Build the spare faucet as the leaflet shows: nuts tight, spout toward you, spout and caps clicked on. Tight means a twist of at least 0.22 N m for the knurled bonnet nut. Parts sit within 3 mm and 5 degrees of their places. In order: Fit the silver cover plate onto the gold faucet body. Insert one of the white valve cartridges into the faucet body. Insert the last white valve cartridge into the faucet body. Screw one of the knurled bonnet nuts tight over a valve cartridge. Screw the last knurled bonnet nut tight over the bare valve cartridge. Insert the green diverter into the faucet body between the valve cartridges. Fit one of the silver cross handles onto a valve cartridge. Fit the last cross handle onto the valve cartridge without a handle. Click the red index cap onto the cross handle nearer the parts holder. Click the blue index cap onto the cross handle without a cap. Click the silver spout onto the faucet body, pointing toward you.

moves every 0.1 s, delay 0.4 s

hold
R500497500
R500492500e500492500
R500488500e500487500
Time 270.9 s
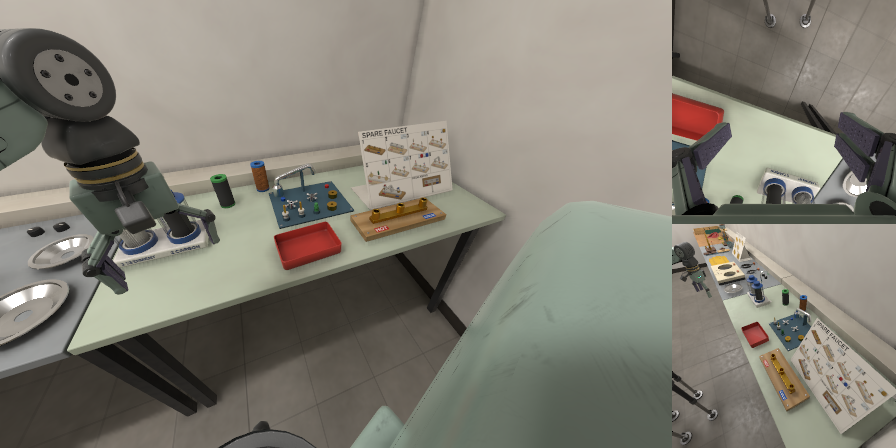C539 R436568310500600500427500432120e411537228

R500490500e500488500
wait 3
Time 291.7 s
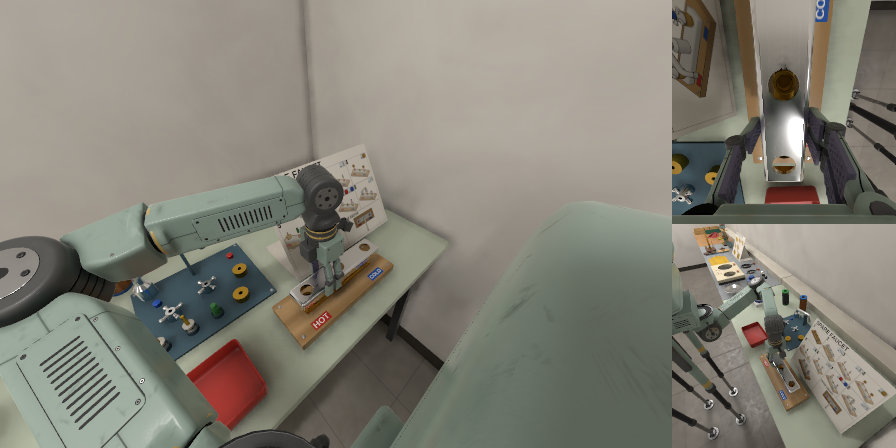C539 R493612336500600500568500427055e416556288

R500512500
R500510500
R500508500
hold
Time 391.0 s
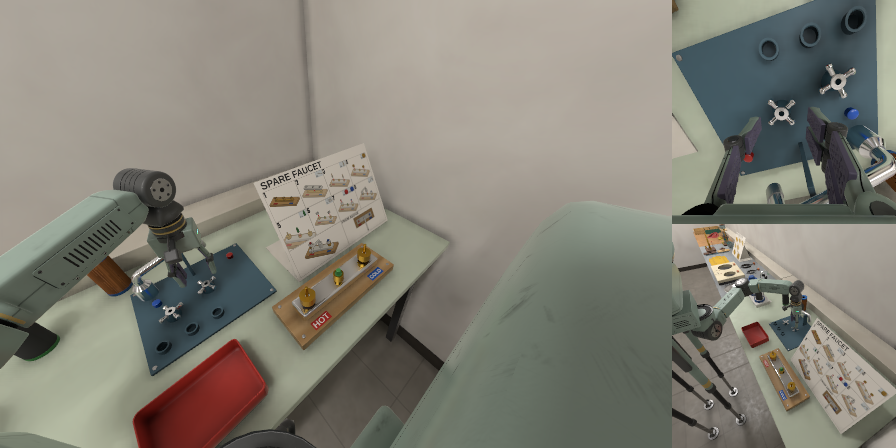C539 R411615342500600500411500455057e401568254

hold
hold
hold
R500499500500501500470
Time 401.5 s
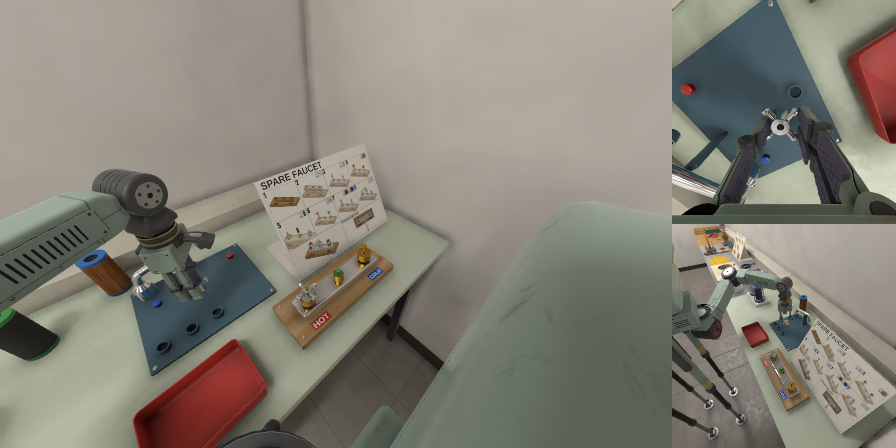C539 R422607328499600500523500403036e404551238

R551491516500503499500e507499538
R550492516500503499500e513489537
R551492517500504500500e515491539
R551493516500504500500e514504544
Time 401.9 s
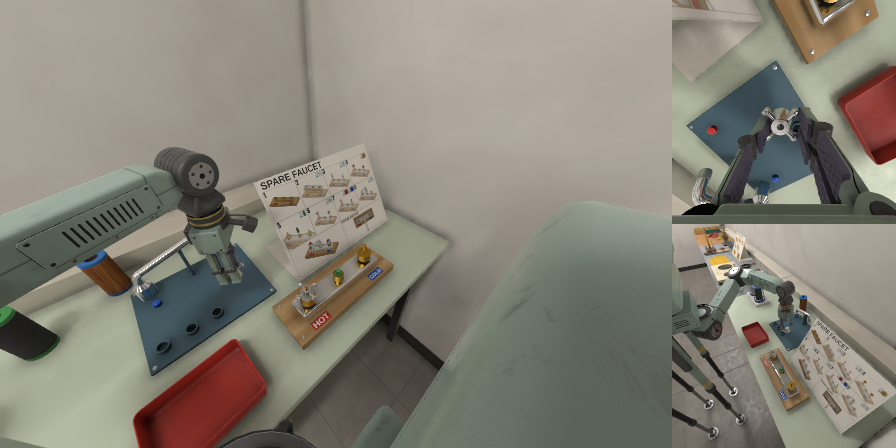C539 R443602335499600500517500401036e405548251

R552494516501504499500e516507545
R551495516501503499500e520499541
R551495516500503500500
R551496516500504500500
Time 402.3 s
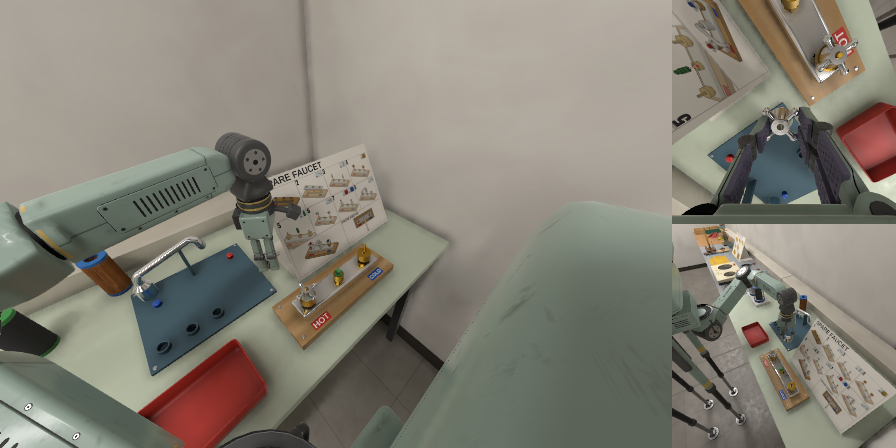C539 R464598342499600499512499401036e410546268

R551497517501504500500
R551498517501503499500e531505539
R552499516501503499500e533513541
R552501516500504499500e536510538
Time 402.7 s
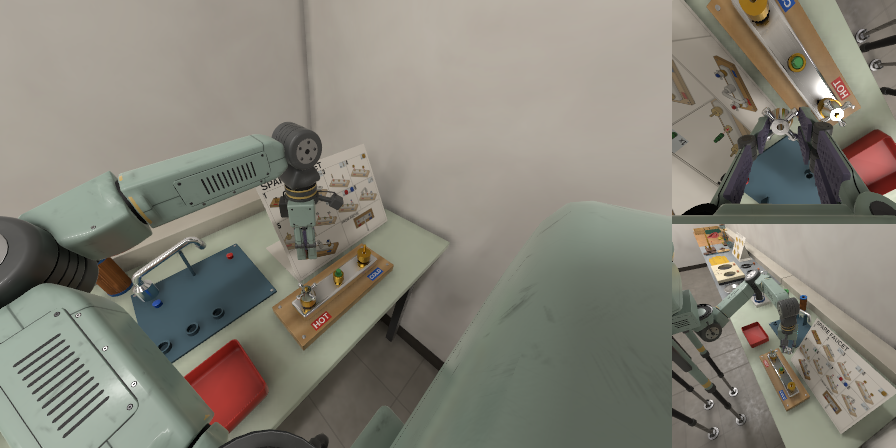C539 R486597349499600499507499400036e418546286

R547504515500503500500e535503530
R537507512501503500500
R524507508
R511504504
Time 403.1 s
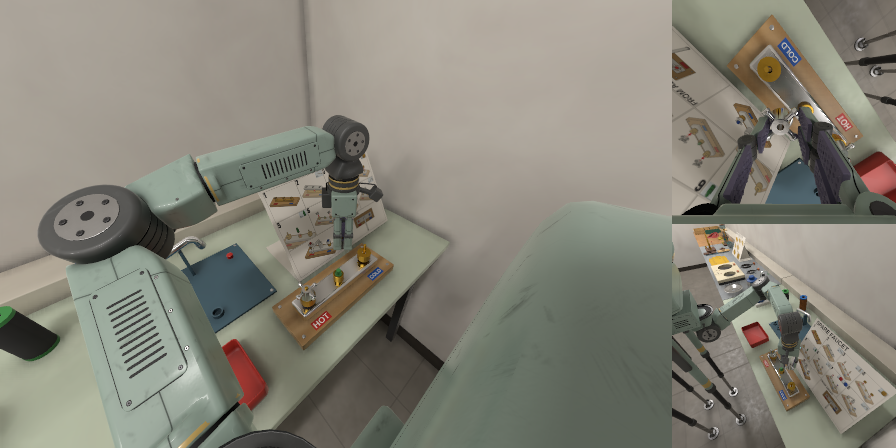C539 R507596356500600500502500400036e432547303

hold
hold
hold
hold
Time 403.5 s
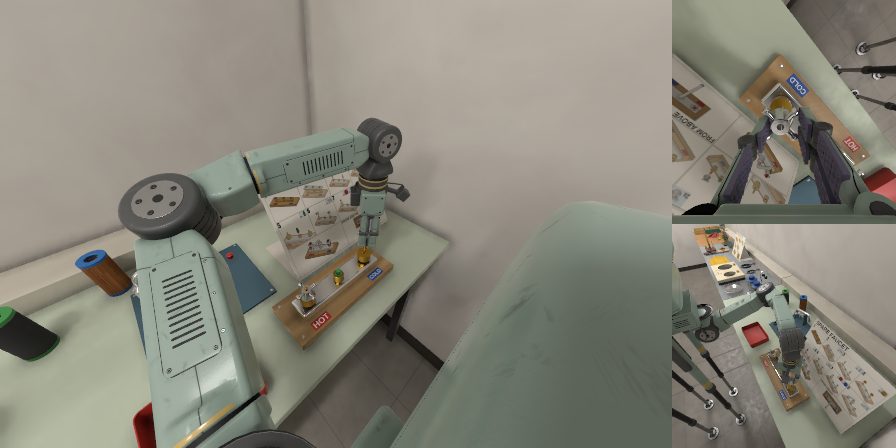C539 R521598360500600500498500400036e444548313

R499504500
R499508500
R499510500
R500512500
R500514500
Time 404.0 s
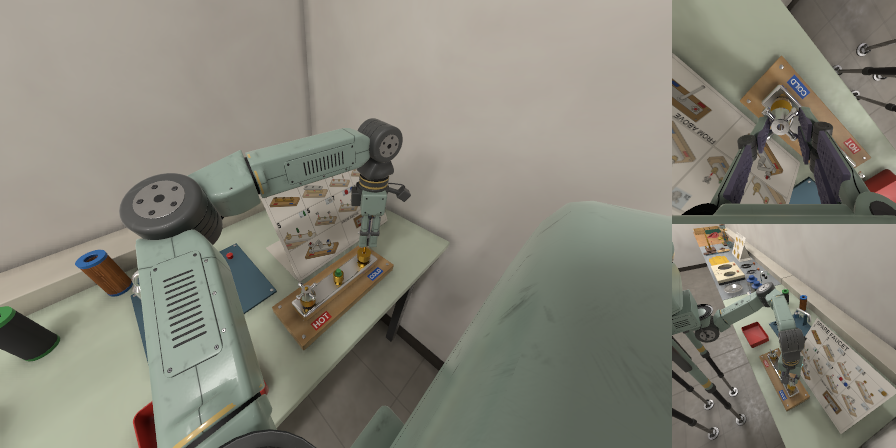C539 R521598360500600500498500400036e445548313

R500516500
R500515500
R500513500
hold
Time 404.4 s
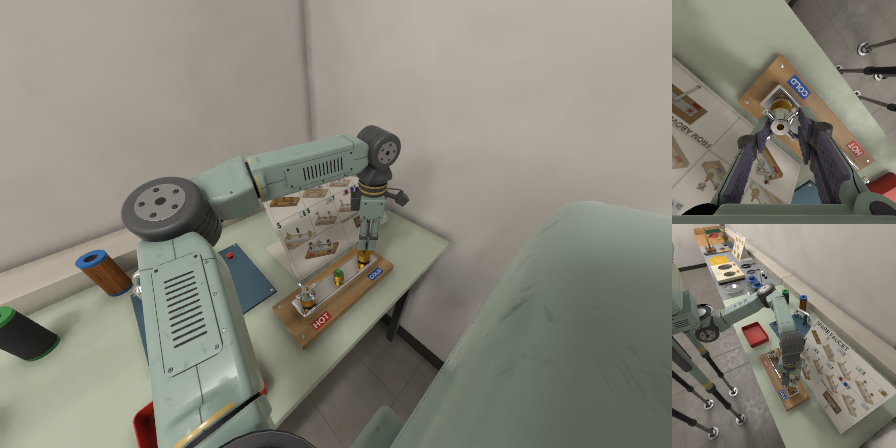C539 R521602360500600500499500400036e444550314

R500502500
hold
hold
R500502500500500500517
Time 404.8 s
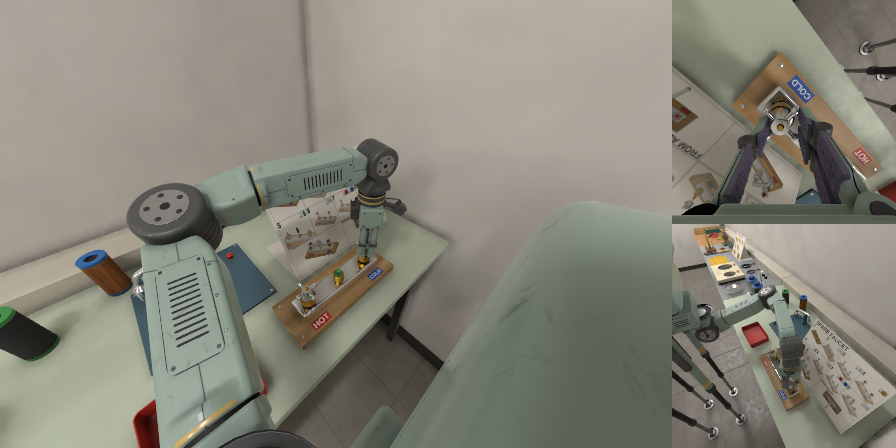C539 R521609360500600500498500400036e443553314

hold
hold
hold
hold
hold
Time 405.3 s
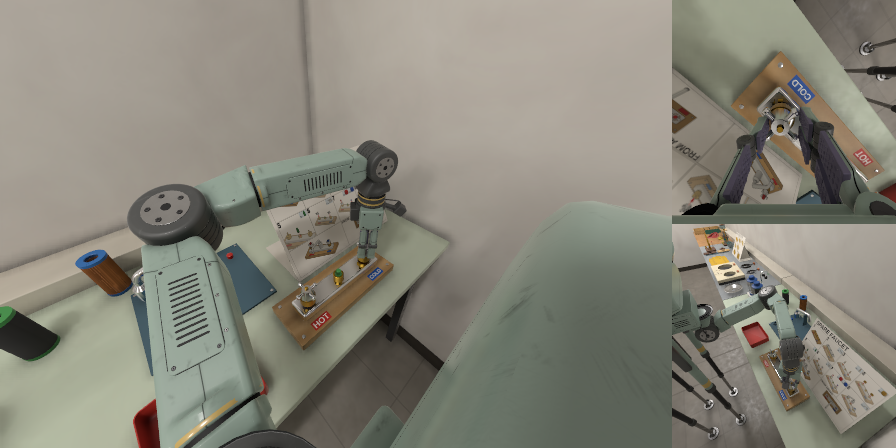C539 R521609360500600500498500400040e443553314

R500493500
R499481500
R489474496500498500500
R471475489500496500500
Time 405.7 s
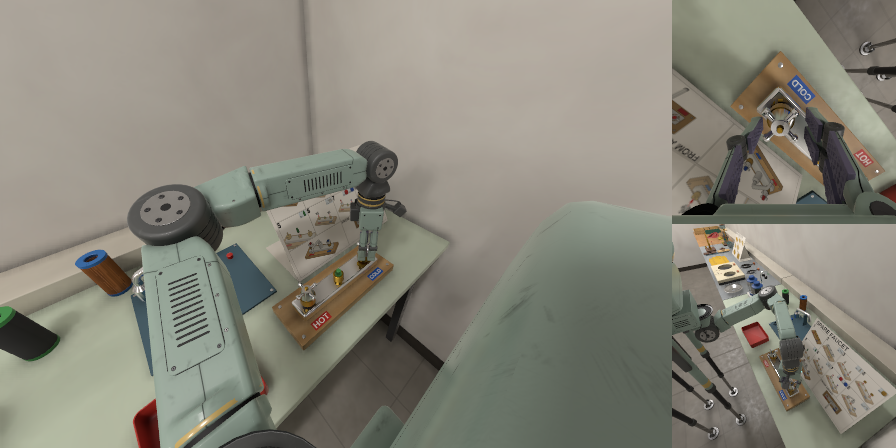C539 R521609360500600500498500400053e443553314

R455480483500494500500
R449486482499493500500
R448491483499493500500
R446494484499493500500
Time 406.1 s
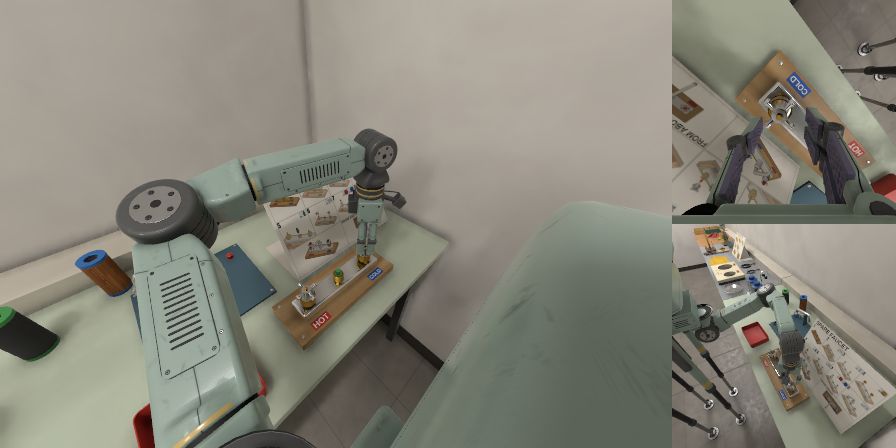C539 R518602359500600500500500400053e442550313

R446496485500493500500
R445497488500493501500
R445498491499493501500
R446500495499493500500
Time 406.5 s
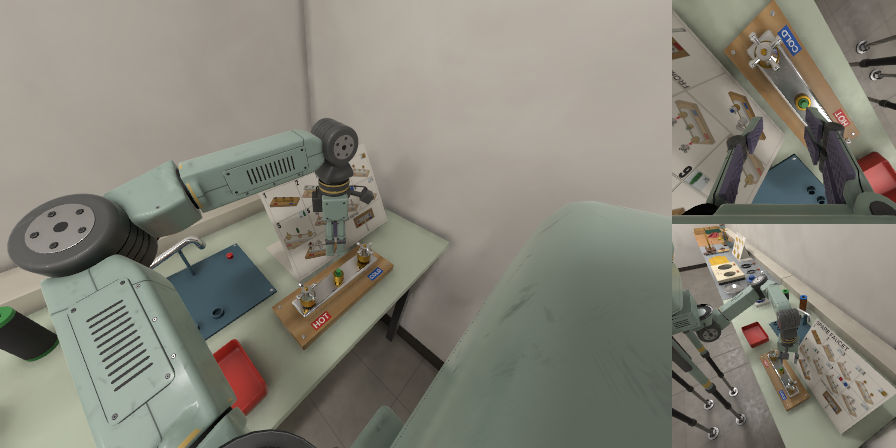C539 R497596352500600500510500400053e428548299

R445502499500493500500
R444503502500494501500
R444504507499494501500
R447506513499493501500
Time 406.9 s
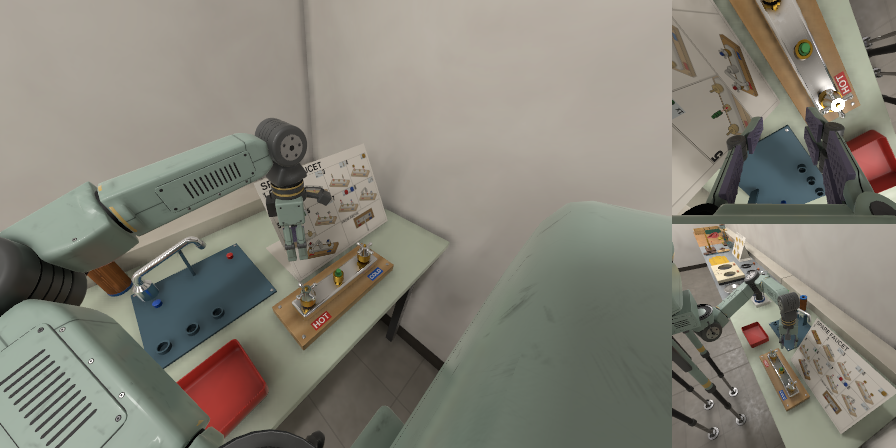C539 R474595347500600500520500402053e415549283

R448509518500493500500
R450511523500493500500
R453513528500493501500
R458516531501493501500
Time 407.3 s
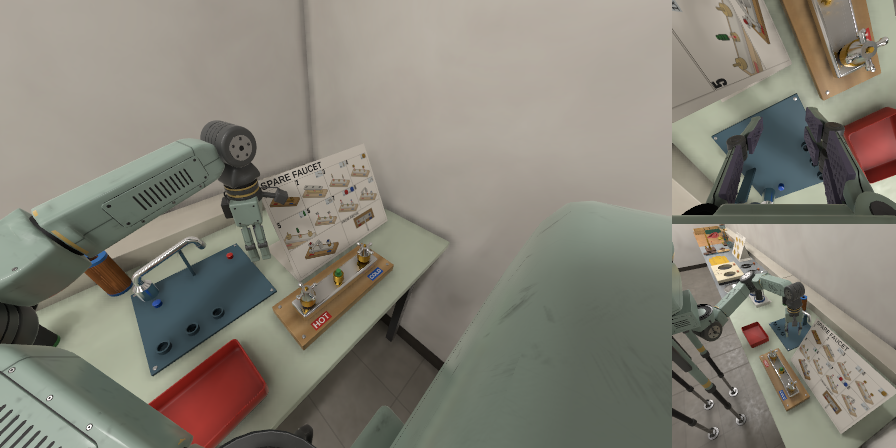C539 R451596349500600500529500404053e409553272

R461521533501493501500
R466527534501494501500
R474530530501494501500
R485531520501495501500
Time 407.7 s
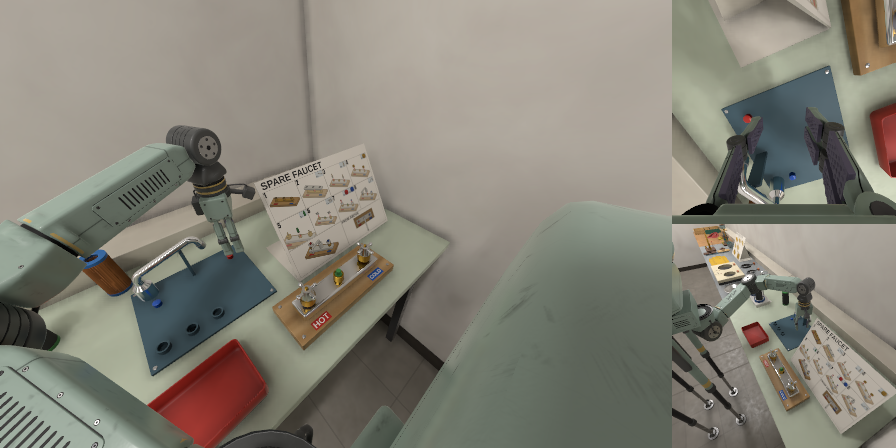C539 R431601358501600499538499408053e408557272

R493524511501497501500
hold
R500502502
hold
